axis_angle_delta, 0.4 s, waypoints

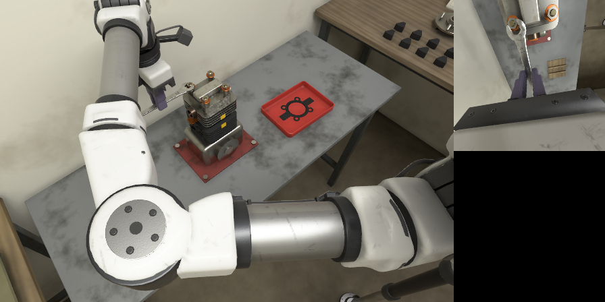R 757 133 979, 1 -1 -100, -100 -2 -1, 12. Base. Camera 305 288 1458, 45 -32 -84, -63 -77 -4

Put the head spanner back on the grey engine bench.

position: -0.5 2.0 2.4; rotation: 0.15 0.52 -0.84 0.2; gripper: 0.0
base: 0.0 0.0 0.0
